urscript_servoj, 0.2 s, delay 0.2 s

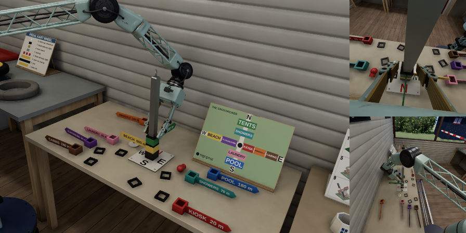R joints 43 73 60 -26 81 -31, 553 -684 156, -65 0 -76, 0 100 0, 66. Torso joints 239. Camera -446 -1371 839, 78 45 -44, 53 -84 8
servoj([0.7460, 1.2664, 1.0493, -0.4580, 1.4053, -0.5333])
rq_move(160)
set_torso([0.239])

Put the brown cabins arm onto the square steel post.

servoj([0.7375, 1.2612, 1.0258, -0.4505, 1.4283, -0.5384])
